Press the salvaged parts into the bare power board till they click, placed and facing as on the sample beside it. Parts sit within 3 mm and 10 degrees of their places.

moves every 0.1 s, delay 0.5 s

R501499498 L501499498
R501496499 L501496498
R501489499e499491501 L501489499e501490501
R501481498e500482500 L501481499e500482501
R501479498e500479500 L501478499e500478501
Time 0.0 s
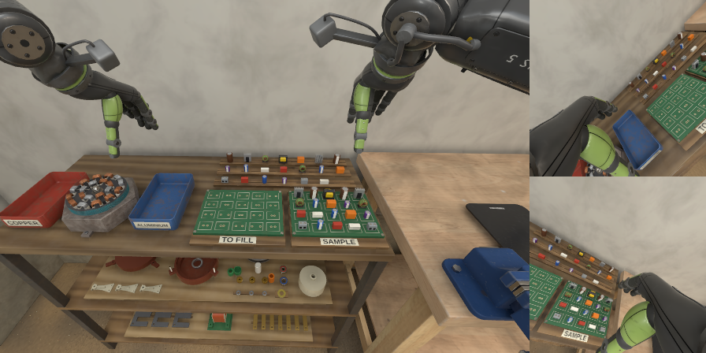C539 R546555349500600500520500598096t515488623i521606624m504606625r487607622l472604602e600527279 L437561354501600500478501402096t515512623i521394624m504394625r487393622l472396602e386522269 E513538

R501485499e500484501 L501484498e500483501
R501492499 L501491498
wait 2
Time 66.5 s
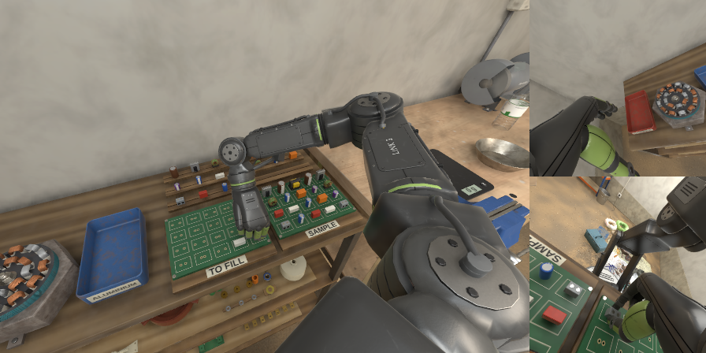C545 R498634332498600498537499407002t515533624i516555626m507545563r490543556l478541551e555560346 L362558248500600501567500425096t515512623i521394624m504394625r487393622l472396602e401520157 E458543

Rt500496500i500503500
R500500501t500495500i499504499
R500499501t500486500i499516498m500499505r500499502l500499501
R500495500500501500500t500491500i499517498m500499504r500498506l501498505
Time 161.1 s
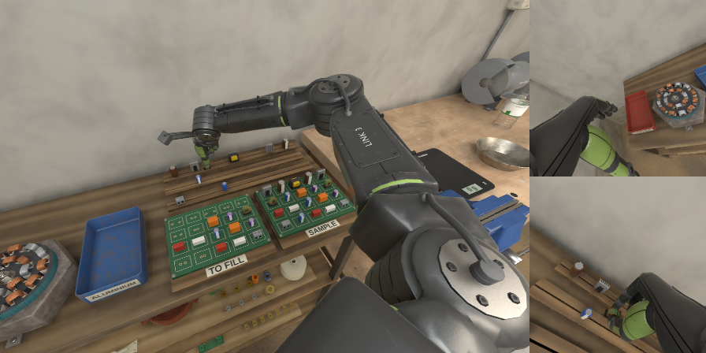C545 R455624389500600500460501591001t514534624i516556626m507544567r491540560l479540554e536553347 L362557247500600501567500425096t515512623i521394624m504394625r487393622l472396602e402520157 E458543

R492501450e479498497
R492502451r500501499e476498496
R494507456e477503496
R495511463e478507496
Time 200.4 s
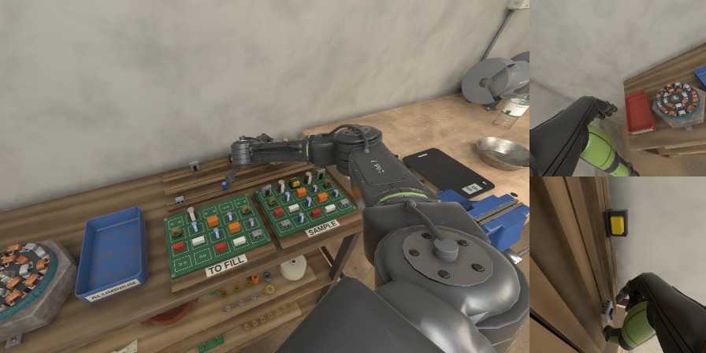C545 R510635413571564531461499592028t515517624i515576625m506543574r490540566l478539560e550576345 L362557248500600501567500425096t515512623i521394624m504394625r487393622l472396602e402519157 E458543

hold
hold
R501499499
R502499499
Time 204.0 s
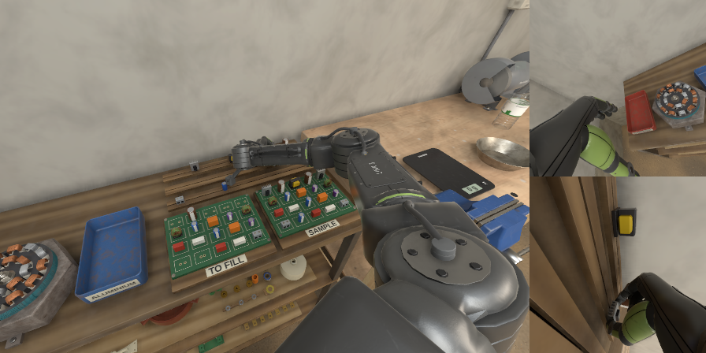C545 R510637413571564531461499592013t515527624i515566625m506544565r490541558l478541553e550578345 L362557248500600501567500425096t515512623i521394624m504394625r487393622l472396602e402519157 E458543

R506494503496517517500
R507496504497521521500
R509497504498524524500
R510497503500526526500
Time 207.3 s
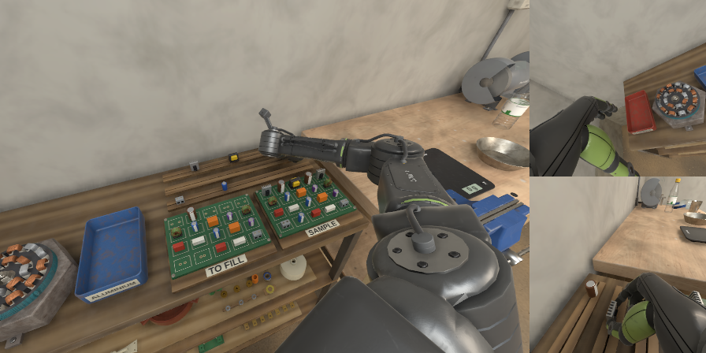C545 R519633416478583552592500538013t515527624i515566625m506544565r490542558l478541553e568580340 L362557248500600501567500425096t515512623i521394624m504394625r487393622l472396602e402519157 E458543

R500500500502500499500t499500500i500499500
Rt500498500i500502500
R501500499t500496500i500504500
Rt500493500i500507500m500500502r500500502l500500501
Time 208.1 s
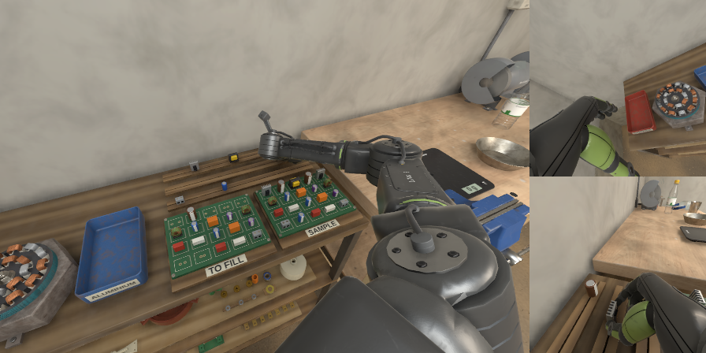C545 R519634416479582554592499538015t515525624i515568625m506544565r490542558l478541553e568581340 L362557248500600501567500425096t515512623i521394624m504394625r487393622l472396602e402519157 E458543

R500490499500499500500r500500502l500500502
R501482500500497500500m500500502r500500502
R502477501498494499500m500500501r500500502
R501480501496489498500r500500502
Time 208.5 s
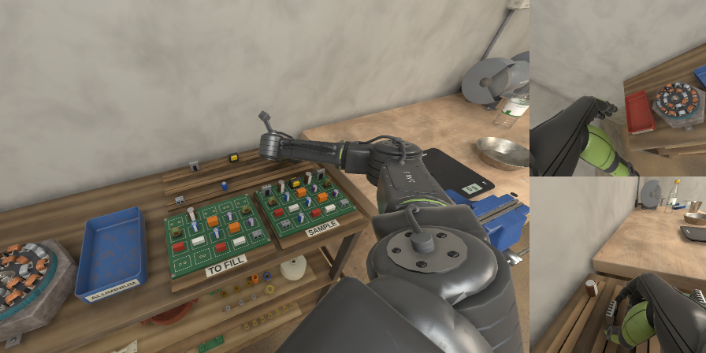C545 R519634416479582554592499538024t515519624i515574625m506543571r490541560l478540556e568581339 L362557248500600501567500425096t515512623i521394624m504394625r487393622l472396602e402519157 E458543

R501486501494483497500r500500502l501499501
R501492502492477495500
R501496503491472493500r500499501
R500498503491469492500r500499501
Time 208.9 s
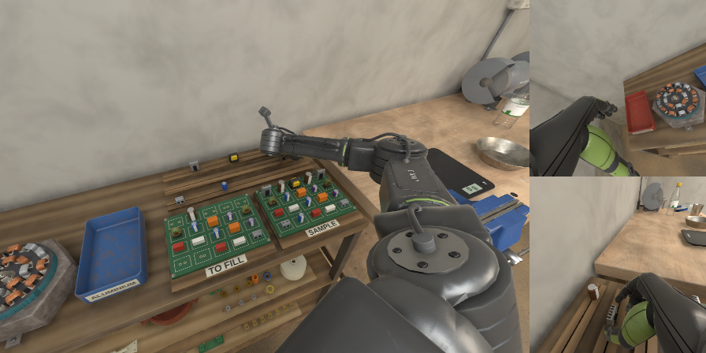C545 R519629416478582553591498541025t515519624i515574625m506543574r490541563l478540559e569579339 L362557248500600501567500425096t515512623i521394624m504394625r487393622l472396602e402519157 E458543

R500498503492467491500
R499498502493466489500
R499498502494466488500
R499498502496466487500
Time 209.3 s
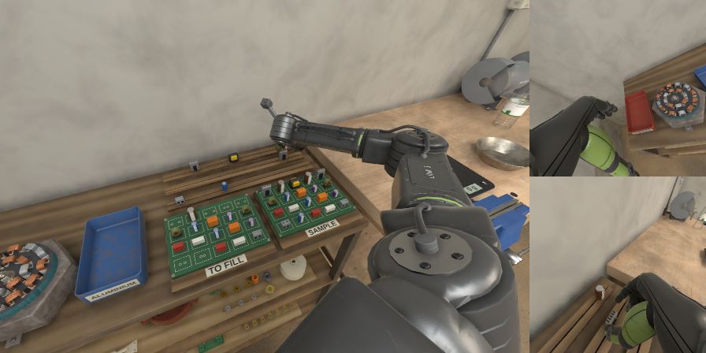C545 R519625416470588536576498565025t515519624i515574625m506543574r490541565l479539560e575574338 L362557248500600501567500425096t515512623i521394624m504394625r487393622l472396602e402519157 E458543

R498498501498466487500e498494502
R497499500499467487500
R498499500501469488500
R499502499501474490500
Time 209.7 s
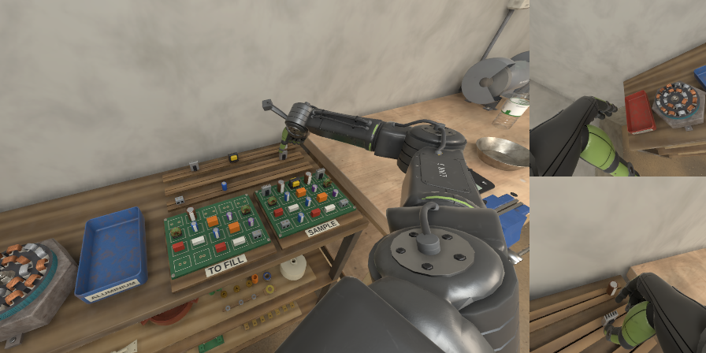C545 R518625417472595511536500593025t515519624i515574625m506543574r490540566l479539560e580571336 L362557248500600501567500425096t515512623i521394624m504394625r487393622l472396602e401519157 E458543

R499504499502480492500
R499506499502486495500
R500506499501491497500
R501503499
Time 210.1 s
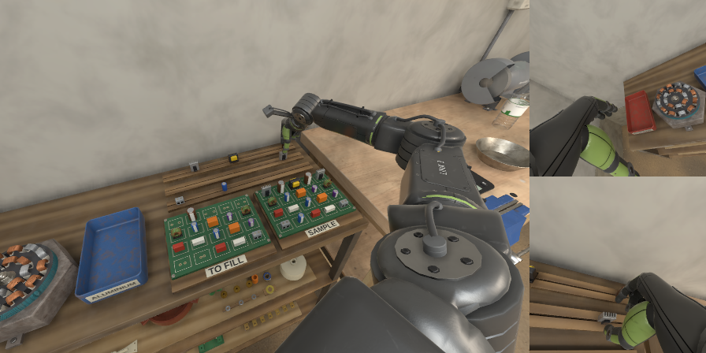C545 R518625417489599498487500599025t515519624i515574625m506543574r490540566l479539560e579569337 L362558248500600501567500425096t515512623i521394624m504394625r487393622l472396602e401519157 E458543

hold
hold
hold
R500501499500501499500t501505500i500495500
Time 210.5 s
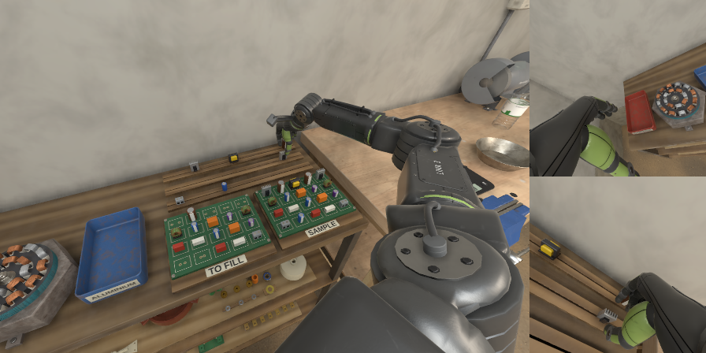C545 R518627417499600499461500592025t515519624i515574625m506543574r490540566l479539560e577570338 L362558248500600501567500425096t515512623i521394624m504394625r487393622l472396602e402519157 E458543

R500504499501502499500
R500506499t500505500
R500506499t500504500i500495500
R500503499t500504500i500495500
R500501499t500504500i500495500
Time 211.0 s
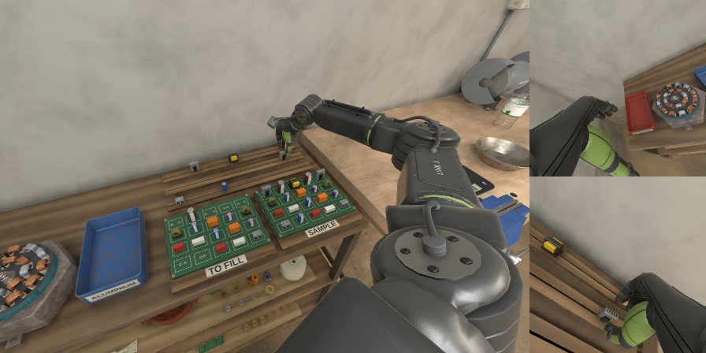C545 R518628418500600500460500591025t515519624i515574625m506543574r490540566l479539560e577570338 L362557248500600501567500425096t515512623i521394624m504394625r487393622l472396602e401519157 E458543

Rt500504500i500495500
Rt500504500i500495500
Rt500504500i500495500
Rt499504500i500495500
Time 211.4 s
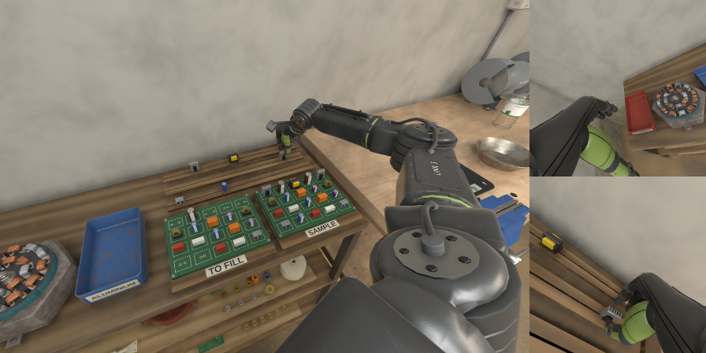C545 R518631417500600500461500592016t515525624i515568625m506543574r490540566l479539560e577571338 L362558248500600501567500425096t515512623i521394624m504394625r487393622l472396602e401519157 E458543

Rt499504500i500495500
Rt500504500i501494500
Rt500504500i501494500
Rt500505500i500499500
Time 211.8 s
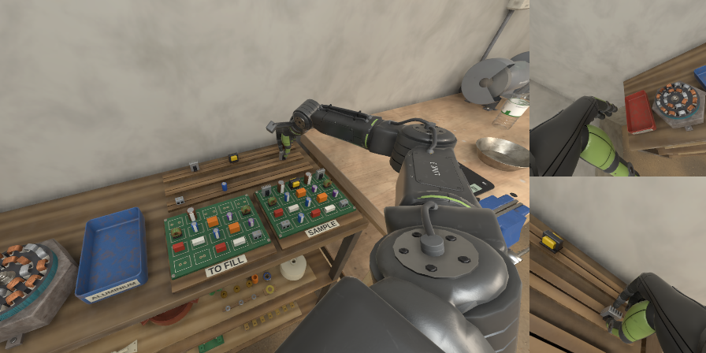C545 R518632418500600500461500592008t515530624i516562626m506543574r490540566l479539560e577571338 L362558248500600501567500425096t515512623i521394624m504394625r487393622l472396602e401519157 E458543

R501495499t501505498i501494497l500500499
R500491498t501510496i502488495m500500497r500500497l500500498
R498485495t502514495i503483494l501500497
R495483490i503485495m500500497r500500497
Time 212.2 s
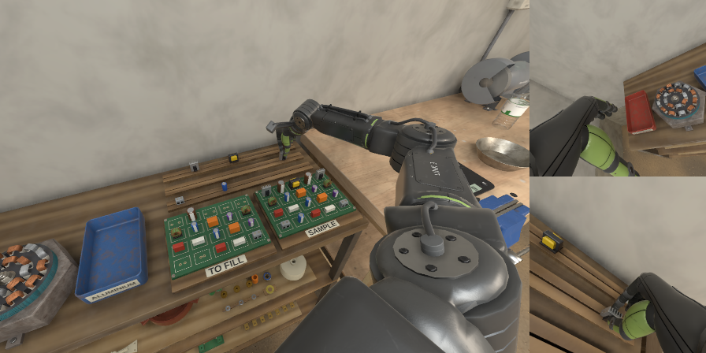C545 R518631418500600500461500592001t515534625i516557626m506543574r490540566l479539560e577571338 L362557248500600501567500425096t515512623i521394624m504394625r487393622l472396602e401519157 E458543

R489487481m500500497r500500497l501501497
R483494472m500500497
R478498464i501486494m500500497r500500497l501500498
R475499459t502514495m500500497r500501497l500500498
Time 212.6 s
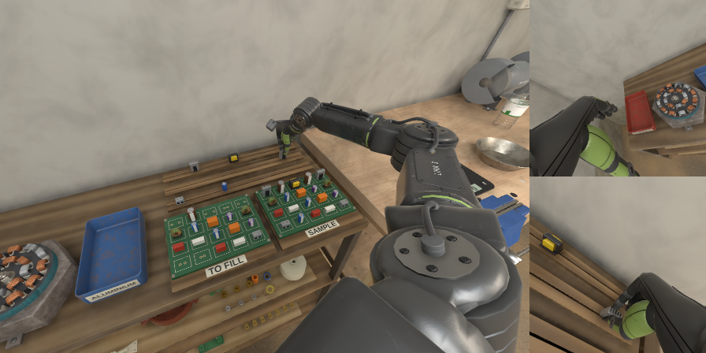C545 R518629417500600500461500592000t515535624i516555625m506543573r490540564l478539559e577571338 L362557248500600501567500425096t515512623i521394624m504394625r487393622l472396602e401519157 E458543

R473499456499499500500
R473499456m500500497r500501497l500500498
R473499456e495500503
R473499456t503514496m500500497r500501498l500501498
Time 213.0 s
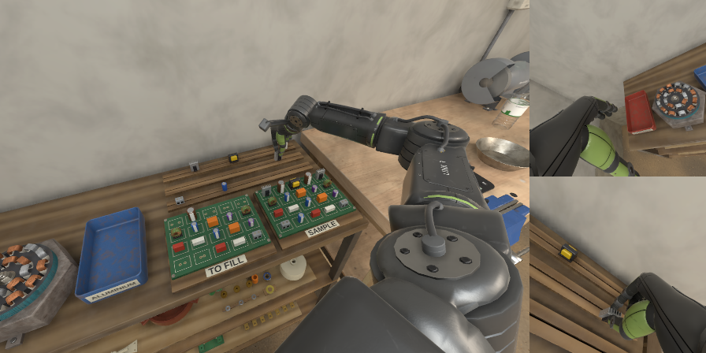C545 R512625408501600500461500592000t515535624i518555626m506543569r490540561l479540555e580569337 L362557248500600501567500425096t515512623i521394624m504394625r487393622l472396602e401519157 E458543

R472498456500499500500
R473499457
R477500462t503514495m500502499r499501499l500501499
R481501468
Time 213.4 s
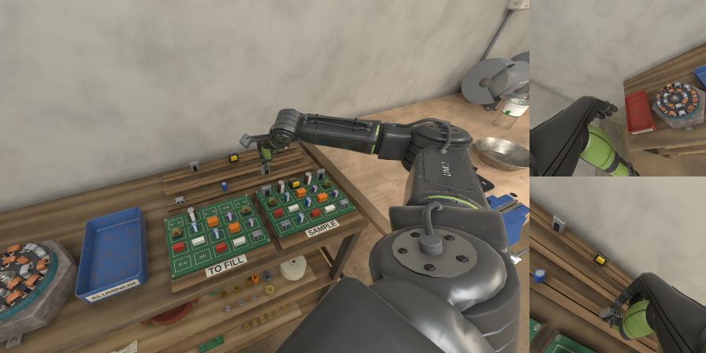C545 R501626389501600500460500592000t515535624i517555626m506544565r490541558l479539553e581569336 L362558248500600501567500425096t515512623i521394624m504394625r487393622l472396602e401519157 E458543

R487501478499499500500
R493501486
R497500494
hold
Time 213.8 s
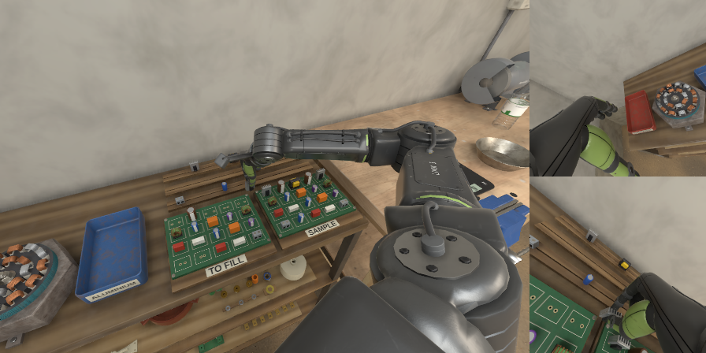C545 R490625371501600500460500592000t515535624i517555626m506544563r490542557l478540552e577571338 L362557248500600501567500425096t515512623i521394624m504394625r487393622l472396602e402519157 E458543

hold
hold
R501500500500507499500
R501502501500512498500
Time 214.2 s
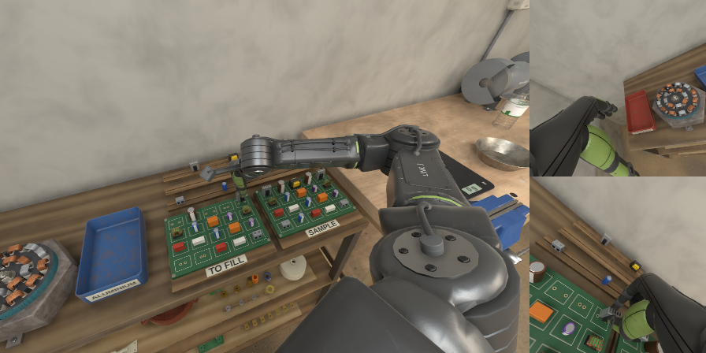C545 R485626363501600500459501591000t515535624i517555626m506545562r489542556l478541551e572574340 L362557248500600501567500425096t515512623i521394624m504394625r487393622l472396602e402519157 E458543

R500502501500509498500
R500503500e493498503
R501503499e498498501
R501503499500500500500
hold
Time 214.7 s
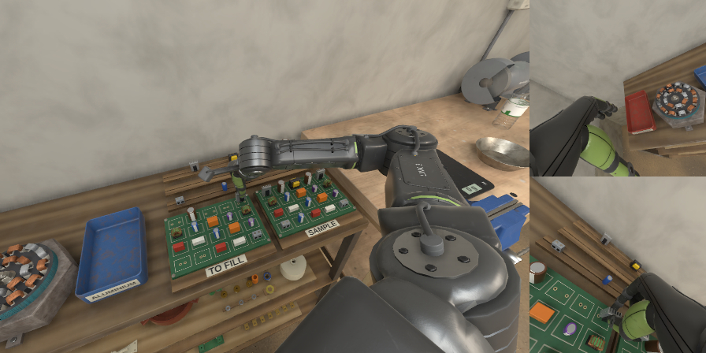C545 R485626363502600499462501593000t515535624i517555626m506545562r489542556l478541551e570575340 L362557248500600501567500425096t515512623i521394624m504394625r487393622l472396602e402519157 E458543

hold
Rt504514496i501487495r500501500l500501500
hold
R501499500t504518494i502484493
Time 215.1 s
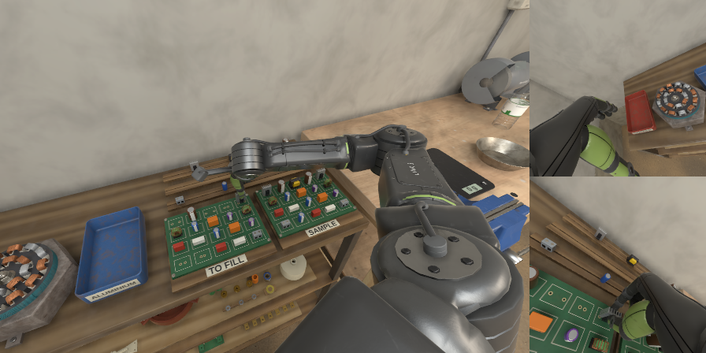C545 R485628363504600499470502595000t515535624i517555626m506545562r489542556l478541551e568575341 L362557248500600501567500425096t515512623i521394624m504394625r487393622l472396602e402519157 E458543

R501500500t505529487i505473486m500499501r500500501l501500501
R501501500t506535482i507468481
R501504500t506536482i507467481l501500500
R501506500r500500499
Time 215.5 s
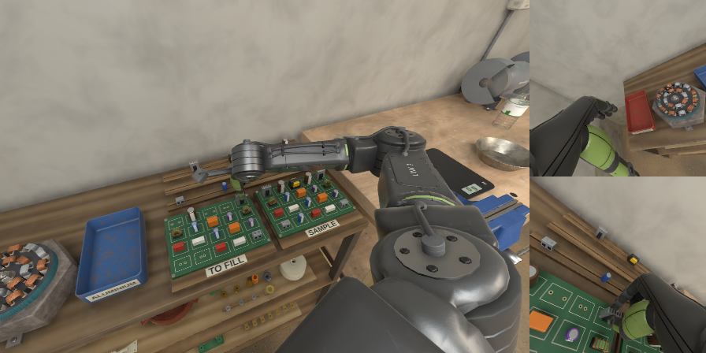C545 R485629363504600499470502595001t515535624i517555626m506545562r489543556l478541551e568576341 L362557248500600501567500425096t515512623i521394624m504394625r487393622l472396602e402519157 E458543

R502508500m500501499
R502511500
R502513500
R502516500t504534483i507466480
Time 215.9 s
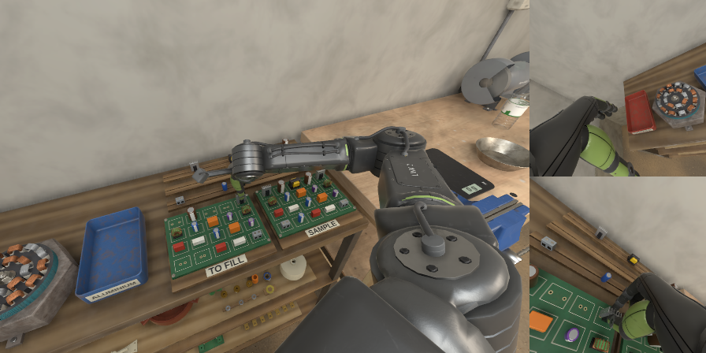C545 R485629363504600499470502595000t516535624i516554625m506545563r490543557l478542552e568576341 L362557248500600501567500425096t515512623i521394624m504394625r487393622l472396602e402519157 E458543

R502518501
R502520501
R502521501
R502519501
